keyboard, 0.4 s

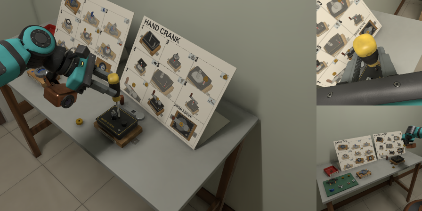R -129 554 632, 77 63 7, -1 13 -99, 33. Base. Camera 1602, 0 71 71, 100 0 0

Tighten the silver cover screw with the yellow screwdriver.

> a1 f20 w2 k3 q2 l1 x33
